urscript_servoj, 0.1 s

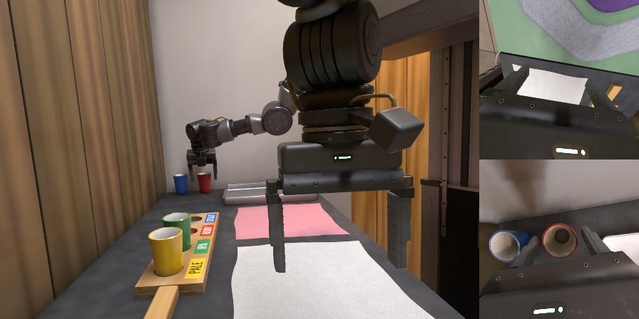R joints 16 26 20 63 46 -82 37, 384 -701 66, -13 -38 -92, -94 33 0, 82. L joints 73 24 -103 90 -70 -15 40, 493 182 123, 0 0 -100, 90 -44 0, 110. Torso joints 931. Base. Camera 691 404 266, -39 -91 -12, -92 40 -7
servoj([0.2712, 0.4499, 0.3419, 1.1009, 0.7986, -1.4318, 0.6518]) # right
rq_move(64) # right
servoj([1.2824, 0.4166, -1.7938, 1.5789, -1.2292, -0.2683, 0.6916]) # left
rq_move(0) # left
set_torso([0.931])
set_base([0.000, 0.000, 0.0000])

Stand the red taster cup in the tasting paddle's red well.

servoj([0.2879, 0.4291, 0.4015, 1.0392, 0.7490, -1.3498, 0.6553]) # right
set_base([0.000, 0.000, 0.0006])
